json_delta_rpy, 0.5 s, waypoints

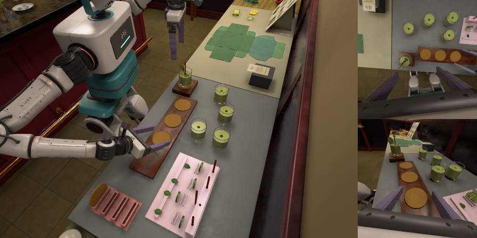R 350 -266 55, 46 71 -53, 83 -56 -3, 98. L 371 39 299, 0 0 -100, 0 -100 0, 128. Camera 563 -727 760, -16 62 -77, 97 22 -3

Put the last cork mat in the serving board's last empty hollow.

{"right": {"position": {"x": -34.3, "y": -90.3, "z": 33.2}, "rotation": {"roll": -15.4, "pitch": 24.0, "yaw": -20.0}, "grip": 0.83}, "left": {"position": {"x": -0.3, "y": 0.2, "z": 0.0}}}
